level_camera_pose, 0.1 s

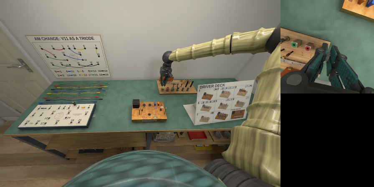R 199 537 667, 0 100 1, -100 0 -2, 9. Base. Camera 680, 0 71 71, 100 0 0
R550634417500600501400500498009 B500500500

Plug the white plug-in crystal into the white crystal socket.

R548632404500600500400500498000
